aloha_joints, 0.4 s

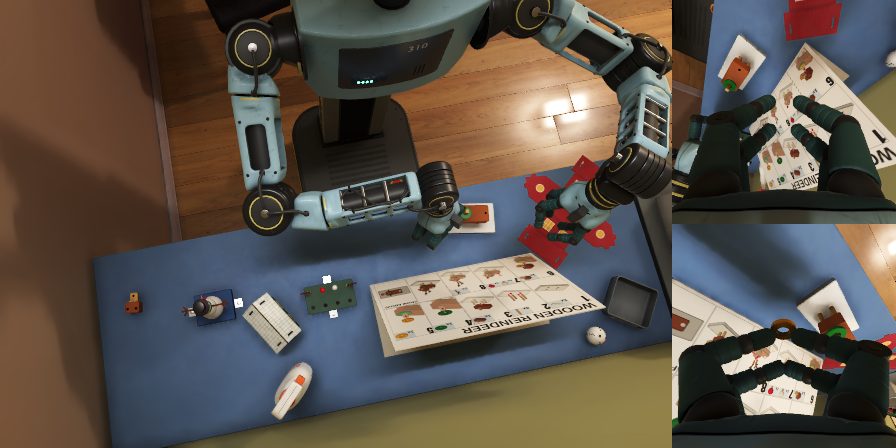R joints 65 12 -80 106 55 -89 -41, 400 77 852, 22 19 -96, -64 77 0, 13, tips 19 -15 109, 19 14 109, -19 6 108, -19 -6 108. L joints 44 61 -26 116 -97 102 73, 450 267 968, 16 -22 -96, 86 51 3, 17, tips 18 17 131, 19 -16 131, -19 -17 131, -19 16 131. Torso joints 641. Base. Camera 529 -186 1869, -18 4 -98, 19 98 0
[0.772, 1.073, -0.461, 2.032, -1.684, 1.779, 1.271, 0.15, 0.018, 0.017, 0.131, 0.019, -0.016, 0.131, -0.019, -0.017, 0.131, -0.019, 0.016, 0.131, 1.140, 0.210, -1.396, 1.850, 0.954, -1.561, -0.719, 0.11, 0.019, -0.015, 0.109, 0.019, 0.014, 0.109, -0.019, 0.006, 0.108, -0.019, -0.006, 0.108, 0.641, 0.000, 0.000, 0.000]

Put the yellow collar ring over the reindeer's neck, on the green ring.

[0.773, 1.072, -0.460, 2.032, -1.684, 1.779, 1.272, 0.15, 0.018, 0.017, 0.131, 0.019, -0.016, 0.131, -0.019, -0.017, 0.131, -0.019, 0.017, 0.131, 1.171, -0.007, -1.425, 1.648, 0.991, -1.461, -0.973, 0.00, 0.019, -0.010, 0.107, 0.019, 0.008, 0.105, -0.019, 0.002, 0.105, -0.019, -0.001, 0.105, 0.641, 0.000, 0.000, 0.000]
